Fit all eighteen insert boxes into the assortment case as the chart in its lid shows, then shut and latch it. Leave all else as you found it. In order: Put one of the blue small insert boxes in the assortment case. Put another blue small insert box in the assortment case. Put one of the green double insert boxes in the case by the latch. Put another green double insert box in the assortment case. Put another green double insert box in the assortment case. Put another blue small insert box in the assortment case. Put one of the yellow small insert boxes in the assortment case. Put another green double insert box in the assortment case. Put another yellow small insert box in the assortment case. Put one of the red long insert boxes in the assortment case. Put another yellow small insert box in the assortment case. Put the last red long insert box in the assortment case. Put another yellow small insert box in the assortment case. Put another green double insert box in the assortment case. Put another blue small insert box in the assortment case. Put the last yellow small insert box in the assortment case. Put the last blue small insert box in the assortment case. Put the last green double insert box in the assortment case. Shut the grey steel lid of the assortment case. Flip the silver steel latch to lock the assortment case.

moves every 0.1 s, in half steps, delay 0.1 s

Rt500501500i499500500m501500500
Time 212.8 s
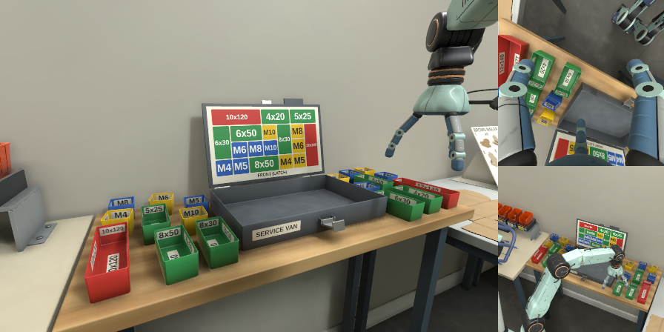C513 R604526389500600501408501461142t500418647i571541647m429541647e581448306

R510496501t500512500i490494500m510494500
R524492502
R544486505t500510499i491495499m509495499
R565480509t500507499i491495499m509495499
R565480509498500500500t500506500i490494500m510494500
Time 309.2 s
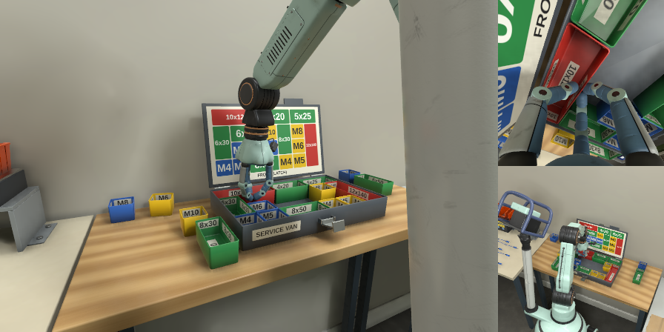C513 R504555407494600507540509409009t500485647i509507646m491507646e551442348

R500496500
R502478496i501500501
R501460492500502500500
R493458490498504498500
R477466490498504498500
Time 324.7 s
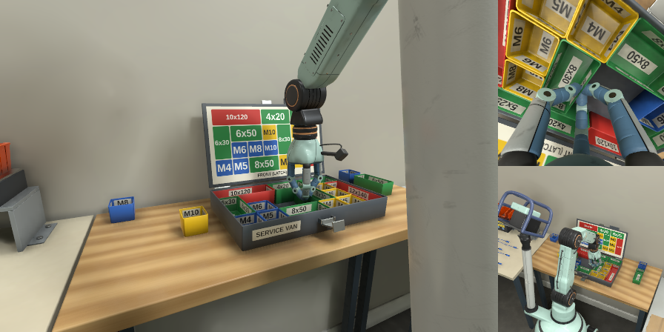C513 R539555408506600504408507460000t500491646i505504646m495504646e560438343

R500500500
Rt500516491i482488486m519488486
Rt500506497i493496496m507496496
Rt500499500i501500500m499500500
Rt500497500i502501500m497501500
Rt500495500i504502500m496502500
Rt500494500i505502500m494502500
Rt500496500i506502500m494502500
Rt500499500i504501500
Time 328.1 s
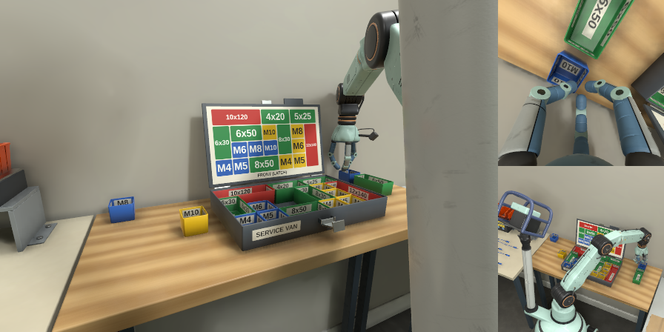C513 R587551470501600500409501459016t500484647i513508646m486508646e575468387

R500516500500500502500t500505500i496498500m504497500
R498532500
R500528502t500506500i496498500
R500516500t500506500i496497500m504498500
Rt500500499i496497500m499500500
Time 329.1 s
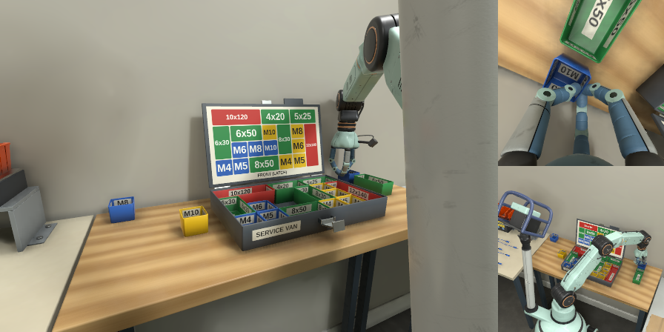C513 R587556470500600500409500459000t500492646i506505645m494505645e575469388

R500434498m520485484
R500426496t500521487m521485483
R495440480
R489462463
R481480433
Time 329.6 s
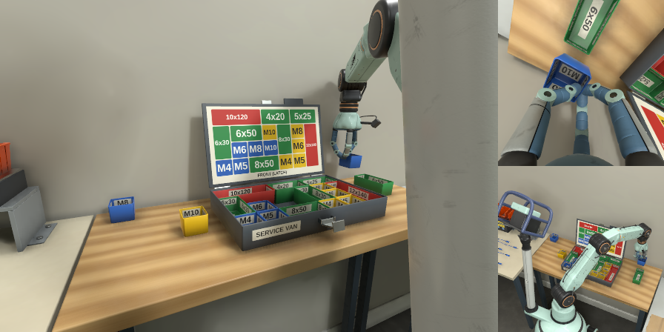C513 R586539467500600500409500459000t500492646i505505645m495505645e574463383

R473488408500500498500
R460494395
R448498395i480484482
R437498400
R427498407500500498500
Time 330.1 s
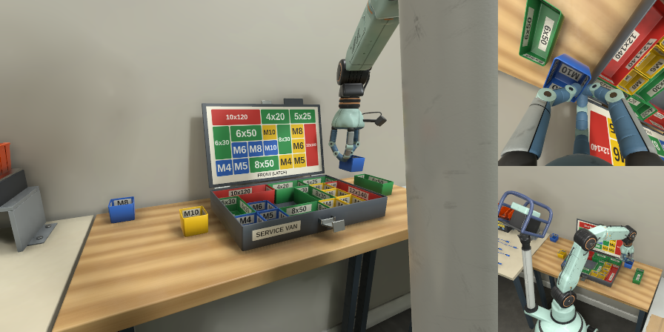C513 R575537441501600501409501459000t500492646i505505645m495505645e568446362

R420500411
R416500418
R412500422498500500500
R408500424
R406498424498500500500
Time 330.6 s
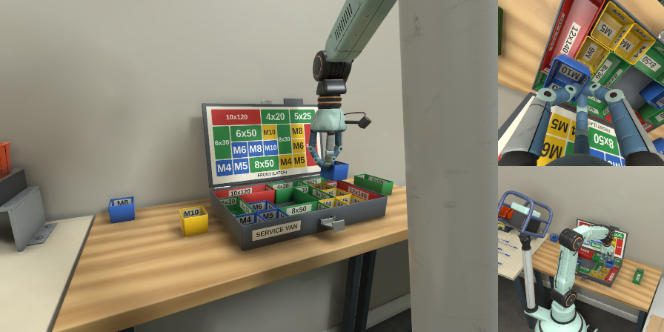C513 R553537418502600502409503459000t500492646i505505645m495505645e563437341

R409500426500500498500
R413504432i480483482
R424510441
R447516460
R470522478
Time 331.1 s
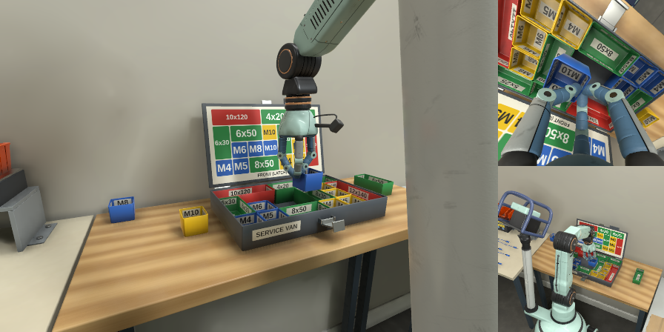C513 R530539399504600503409505459000t500492646i506505645m495505644e564434332

R487516491
hold
hold
hold
R500506502502502498500
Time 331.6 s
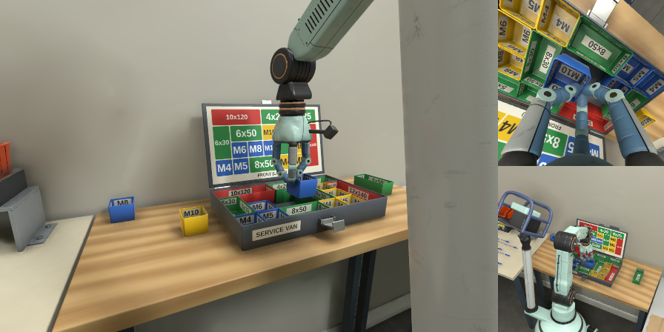C513 R528541397503600502409504459000t500492646i506505645m495505644e564434332

R500514502502506496500t499521487i481482482
R500518500
R500520500
R502526498502500500500
R502532498
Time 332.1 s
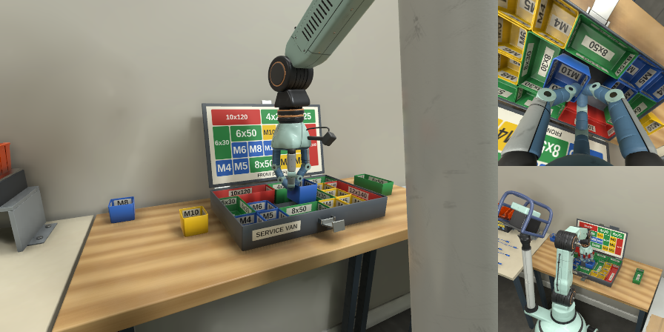C513 R528546397505600503408506462000t500492646i506505645m495505644e562435334

R504534498
R506532498
R506526498
R504520498
R502510500
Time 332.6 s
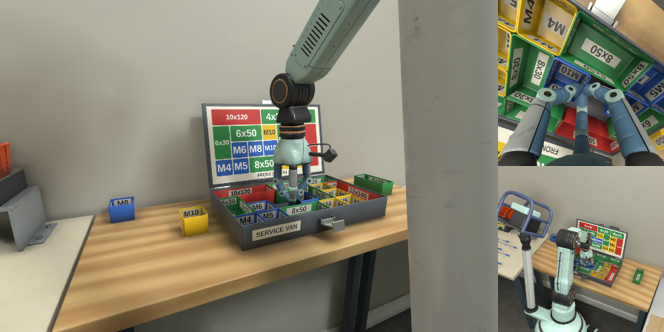C513 R529554397505600503408506462000t500492646i506505645m495505644e560436338

R500504500
hold
hold
Rt499516491i485485487m516489488
Rt500506497i495495496m506496496
Rt500499500i501500500m499500500
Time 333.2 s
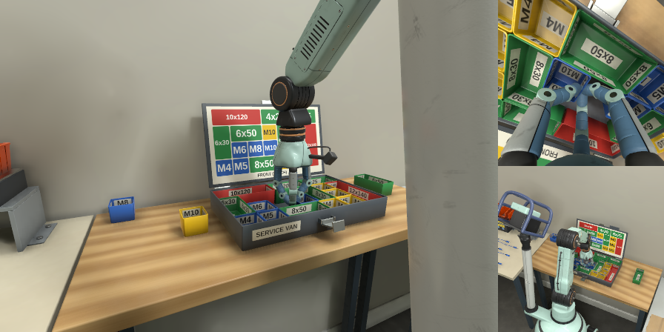C513 R529555397505600503408506462000t500492646i506505645m495505644e560436339

Rt500497500i503501500m497501500
Rt500495500i504502500m496502500
Rm498501500
hold
Ri502500500m499500500
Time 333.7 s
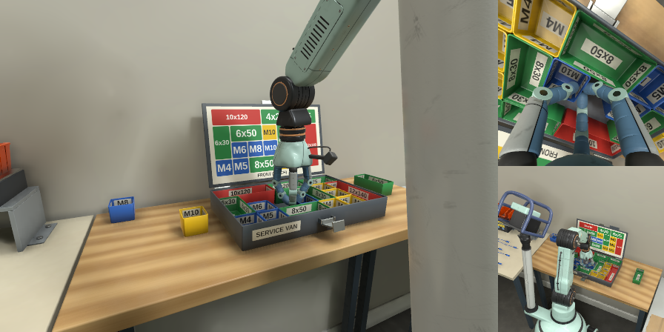C513 R529555397505600503408506462009t500486647i510507645m491508645e560436339

R500496500
R494478498i501500500
R488460497m499500500
R481458493t500499500i501500501m498500501
R471466490498500500500i502500501m497500501
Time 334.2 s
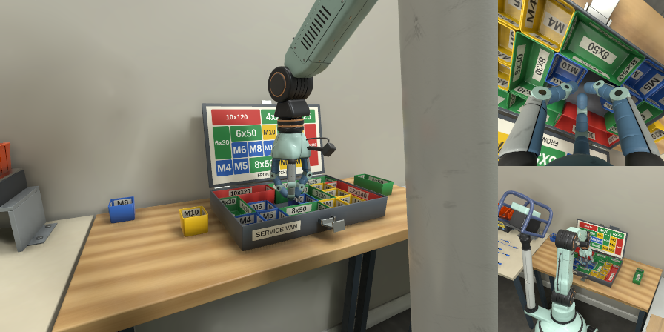C513 R527549396505600504408506462011t500486647i511507646m490508645e561436336

R443476484498500502500t500499500
R414488476498498502500m498500501
R396496469498498502500
R385500466m499500501
R383500466498498504500
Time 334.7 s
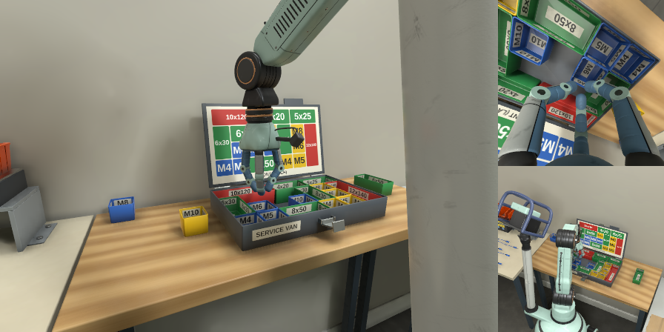C513 R506545390504600502408505461014t500485647i513507646m487508646e558436337

R383502466
R383502466496498504500
R385504466
R402512471498500504500
R422520477498500504500
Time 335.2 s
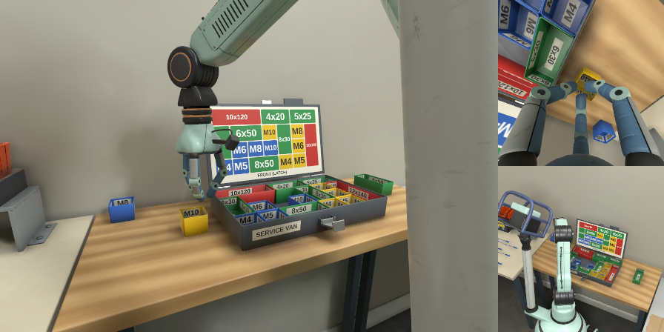C513 R474545381502600501409502460014t500485647i513507646m487508647e542442343

R451526485
R475530492
R492520497
R498506500
hold
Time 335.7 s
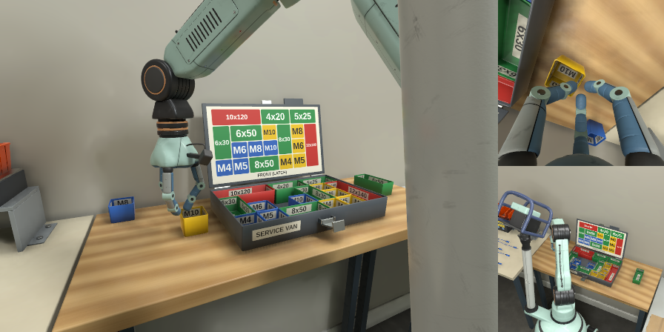C513 R465551378501600500408501460014t500485647i513507646m487508647e533447346

hold
R502518500500498502500t500505500i496498500m505497500
R502534498
R500528498t500505500i496498500m505497500
R500514500t500501500i496497500m505497500
Ri496497500m500499500
